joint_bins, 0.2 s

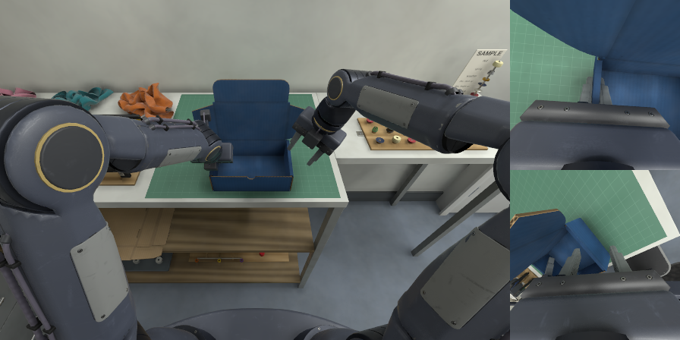R joints -12 22 0 90 -8 58 50, 509 -125 919, 18 26 -95, -55 -77 -32, 55. L joints -37 32 -25 104 -38 22 45, 558 113 843, 55 0 -83, 0 -100 0, 9. Torso joints 368. Base. Head 0 49. Camera 50 0 1379, 66 0 -75, 0 -100 0

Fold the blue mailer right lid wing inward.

148 131 126 107 160 158 130 137 128 128 128 128 128 128 128 0 128 128 128 128 128 128
